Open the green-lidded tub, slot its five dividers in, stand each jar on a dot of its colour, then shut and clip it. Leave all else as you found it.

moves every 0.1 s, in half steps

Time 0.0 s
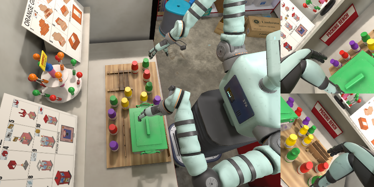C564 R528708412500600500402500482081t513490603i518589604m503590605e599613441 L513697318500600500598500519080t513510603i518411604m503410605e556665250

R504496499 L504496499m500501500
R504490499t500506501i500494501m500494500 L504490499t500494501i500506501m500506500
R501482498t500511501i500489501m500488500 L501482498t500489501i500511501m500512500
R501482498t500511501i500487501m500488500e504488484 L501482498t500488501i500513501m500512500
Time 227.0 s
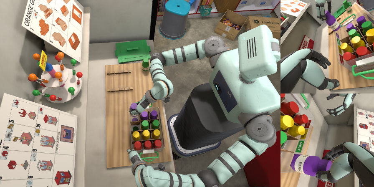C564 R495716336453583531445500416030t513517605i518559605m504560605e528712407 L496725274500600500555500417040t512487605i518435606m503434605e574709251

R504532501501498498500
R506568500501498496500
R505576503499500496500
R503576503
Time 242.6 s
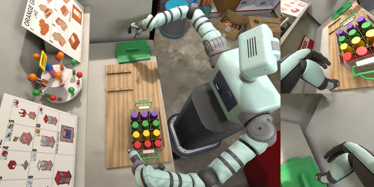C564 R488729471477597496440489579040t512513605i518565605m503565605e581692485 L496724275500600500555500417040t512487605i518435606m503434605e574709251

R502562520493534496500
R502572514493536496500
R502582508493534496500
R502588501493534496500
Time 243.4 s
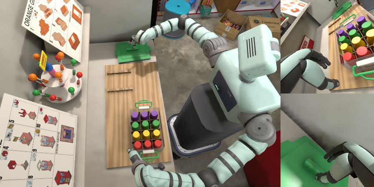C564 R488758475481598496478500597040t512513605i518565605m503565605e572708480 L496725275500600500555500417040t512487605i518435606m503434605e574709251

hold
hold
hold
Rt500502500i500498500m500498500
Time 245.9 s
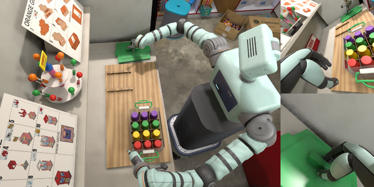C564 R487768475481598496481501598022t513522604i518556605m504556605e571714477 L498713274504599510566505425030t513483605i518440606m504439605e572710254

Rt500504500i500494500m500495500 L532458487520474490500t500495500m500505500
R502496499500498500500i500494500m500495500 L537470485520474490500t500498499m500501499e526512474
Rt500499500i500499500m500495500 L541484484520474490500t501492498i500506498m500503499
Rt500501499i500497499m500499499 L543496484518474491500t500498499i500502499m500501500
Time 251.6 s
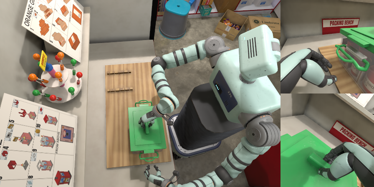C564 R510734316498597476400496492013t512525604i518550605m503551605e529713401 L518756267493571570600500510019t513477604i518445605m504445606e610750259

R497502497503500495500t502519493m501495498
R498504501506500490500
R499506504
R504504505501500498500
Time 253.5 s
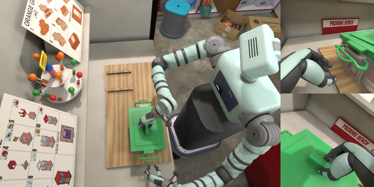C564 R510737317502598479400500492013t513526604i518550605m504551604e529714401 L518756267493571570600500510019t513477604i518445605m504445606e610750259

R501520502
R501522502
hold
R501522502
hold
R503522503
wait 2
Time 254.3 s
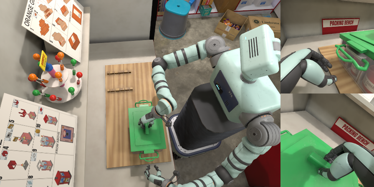C564 R510738317502598479400500492013t513525604i518550605m504551604e529714401 L518756267493571570600500510019t513477604i518445605m504445606e610750259

R499498502500500500500
hold
hold
hold
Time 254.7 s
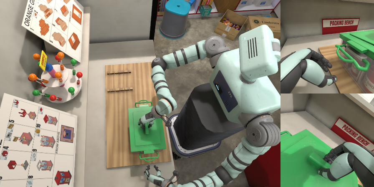C564 R510737317502598479400500492013t513525604i518549605m504550604e529714401 L518756267493571570600500510019t513477604i518445605m504445606e610751259

R501496504
hold
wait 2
R503496503
hold
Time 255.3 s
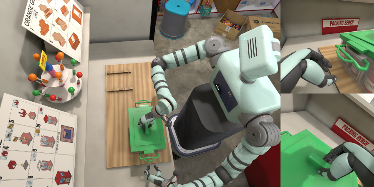C564 R510737317502598479400500492013t513525604i518550605m504551605e529714401 L518756267493571570600500510019t513477604i518445605m504445606e610750259

hold
Rt502519494m500494498
hold
R501504504t501510498i499493498m500497499
R503518503502500499500t500501500i500499500m500499500
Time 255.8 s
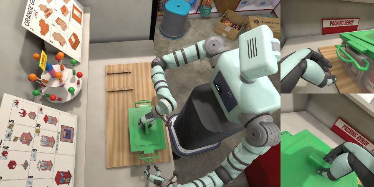C564 R510737317501598479400499492014t513524604i518550605m504551605e529714401 L518756267493571570600500510019t513477604i518445605m504445606e610750259

R503526503t500499500i500501500m500501500
R503524503t500499500i500502500m500502501
Rt500498499m500503501
Ri500501500
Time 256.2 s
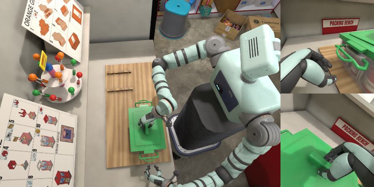C564 R510738317501598479400499492016t514524603i518552606m505552603e529714401 L518756267493571570600500510019t513477604i518445605m504445606e610750259

R501504512497500497500t499497500m499503502
R500468529493500496500t499497501i500502500
R499442554487500498500t499499501m499504503
R501448583479500498500t500501501i500503500m500502501
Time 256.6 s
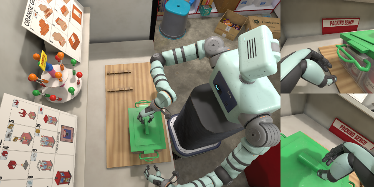C564 R509731325503596472400500491021t513521604i518554605m504555605e528713408 L518756267493571570600500510019t513477604i518445605m504445606e610751259

R502470601472500498500i500502500m500501500
R499488606470500496500
R497498607470498496500t500501500
R495502607470498496500
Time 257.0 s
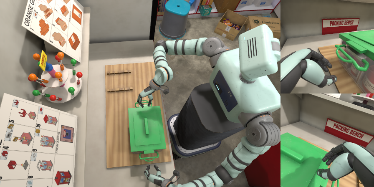C564 R509728345505588453400501491021t513522605i518556605m504556605e535719436 L518756267493571570600500510019t513477604i518445605m504445606e610750259

R496512603472500498500e584534620
R498532594474500497500e598540603
R500556575479500498500
R501580546487500499500
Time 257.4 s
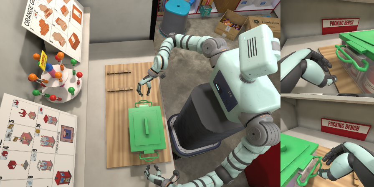C564 R508738366507576436401501490020t513523605i518556605m504556605e556727460 L518755267493571570600500510019t513477604i518445605m504445606e610750259

R500594521
R500598506
R502580499
R504538499
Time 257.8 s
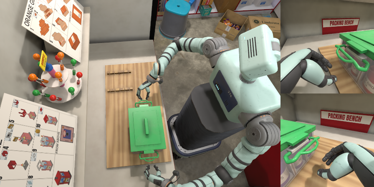C564 R508757367507576435401501490020t513523605i518556605m504556605e567737460 L518756267493571570600500510019t513477604i518445605m504445606e610750259

R504508501500502500500
hold
hold
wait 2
R501496498
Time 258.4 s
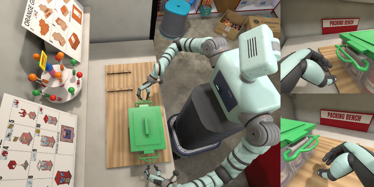C564 R508757367507576435400501491020t513523605i518556605m504556605e568737460 L518756267493571570600500510019t513477604i518445605m504445606e610750259

hold
hold
hold
R502482487498500501500 L501490516501500502500
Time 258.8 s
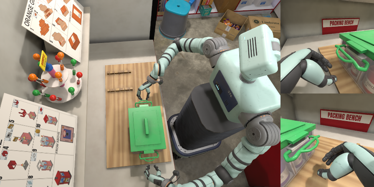C564 R508757366507575435400501491020t513523605i518556605m504556605e568738460 L518755268493571570600500510019t513477604i518445605m504445606e610750259

R504466476 L499484532
R503466474501498502500 L498478530
R504470476503498503500 L498472523496502499500
R501468483511500501500 L498464513485502500500
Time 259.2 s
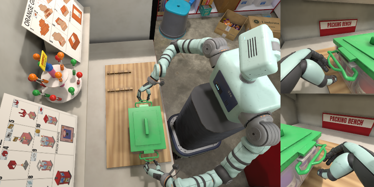C564 R508750361506577436401500490020t513523605i518556605m504556605e563737456 L517751274494573568600500509019t513477604i518445605m504445606e609750259

R499462490519500501500 L498458507479500498500
R501460487521500502500 L498456509472500498500
R499462484521500502500 L498458513470500498500e473478485
R501466481517500501500 L495464520479500498500
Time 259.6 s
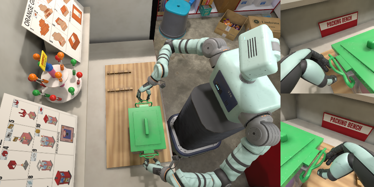C564 R508742358505586449400500490020t513523605i518556605m504556605e552732451 L516742275495585552600500509019t513477604i518445605m504445606e604746255

R502474479511500501500 L496472524487500498500
R505484482 L499484519494500500500
R504492486 L502492514
R503496489 L502496514
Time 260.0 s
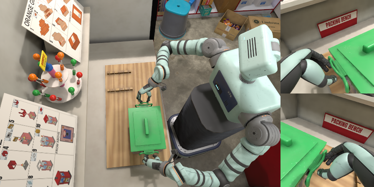C564 R508740354505588452400500490020t513523605i518556605m504556605e547730446 L515740279495588548600500510019t513477604i518445605m504445606e601744254

R504496491 L501496512
R503496489 L501496512
R504496486 L502496514
R504496486 L500496515
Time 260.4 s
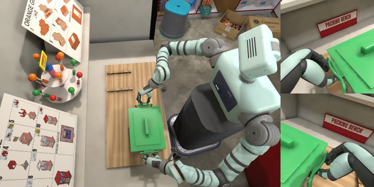C564 R508740353504588452400500491020t513523604i516554605m504556605e546730444 L515740281495588548599500510019t513477604i516445605m504445606e601744254

R506496484 L501494516
Ri502502500
L501496512
Ri504503501 Li502498501
Li503498501
R505494495t501496500i503506501m500503500 L502494506t500503500i504495501m500497500
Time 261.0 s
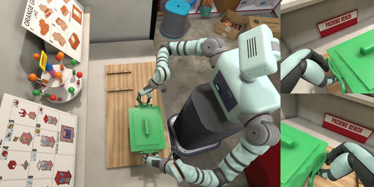C564 R508740353504588453400500491020t512523604i515555605m504556605e545730443 L515740281495588547599500511019t513477604i515445605m504445606e601744255

R501484527t501490500i504513501m500509500 L505486474t500510500i505488501m500491500
R494470558t501485500i505521500m500514500 L507470444501504502500t500514500i505480500m500486500e499478475
R487452556504498501500t500483500i503520499m500517500 L496450464496502501500t500517500i502480499m500484500e479466477
R478436533507498502500t500488500i499510499m500512500 L480434504492502500500i499489500m500488500e454454484
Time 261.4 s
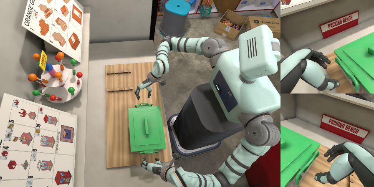C564 R507735360505588452400500490044t513512605i520571606m504567605e546724451 L515735274495588548600501509042t513487605i520430606m503434606e599739250

R473430520509498502500i498502500 L472430518491502498500i498497500e445448489
R472428518508500500500 L471428521491500498500i498501500e444446493
R474428518508500500500 L475428522491500498500e447444496
R478430517507500502500 L479432523494502500500
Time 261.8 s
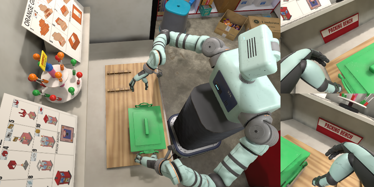C564 R500719366505591459401500489061t513503604i518576605m504576605e540711452 L508719278497591541600500508060t513497604i518424605m503425606e587727248

R488456510505500503500 L489456513496500501500
R499484502
L502496499
hold
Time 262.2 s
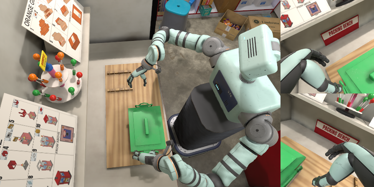C564 R498713367504592461401500489061t513503604i518576605m504576605e538706452 L507713280497592539600500508060t512497604i518424605m503425606e584722248

hold
hold
hold
R502498501 L502498499
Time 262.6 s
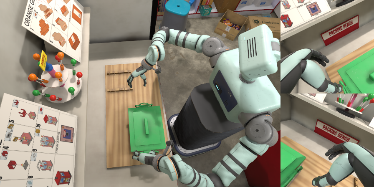C564 R498713367504592461401500489061t513503604i518576605m504576605e538706452 L506713280497592540600500508060t512497604i518424605m503425606e584722248

hold
hold
hold
hold
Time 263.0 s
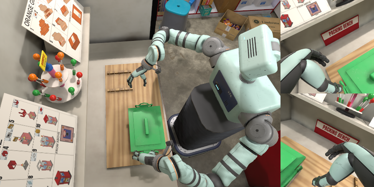C564 R498714367504592461401500489061t513503604i518576605m504576605e538706452 L506714280497592539600500508060t512497604i518424605m503425606e584723248

done
